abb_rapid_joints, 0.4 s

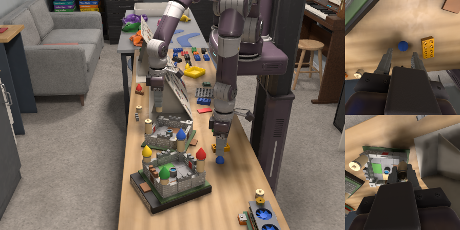R joints -49 56 16 67 0 41 56, 389 186 128, 0 0 -100, -12 -99 0, 24. L joints 64 22 62 95 -15 1 -68, 174 427 63, -1 0 -100, -34 -94 0, 50. Torso joints 806. Base. Camera 409 1455 770, -5 -87 -48, -100 6 0
T_ROB_R: MoveAbsJ [-48.8,55.9,16.2,67.0,-0.2,40.8,55.6], vmax, fine, tool0;
T_ROB_R: g_MoveTo 24.1;
T_ROB_L: MoveAbsJ [64.1,22.5,61.7,94.5,-15.2,1.3,-68.5], vmax, fine, tool0;
T_ROB_L: g_MoveTo 49.6;
Set_torso [805.8];
Set_base [0.0,0.0,0.0];

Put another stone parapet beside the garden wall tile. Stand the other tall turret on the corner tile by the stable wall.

T_ROB_R: MoveAbsJ [-48.7,56.0,16.4,67.1,-0.2,40.5,55.5], vmax, fine, tool0;
T_ROB_R: g_MoveTo 0.0;
T_ROB_L: MoveAbsJ [64.2,22.3,62.0,94.5,-15.3,1.3,-68.5], vmax, fine, tool0;
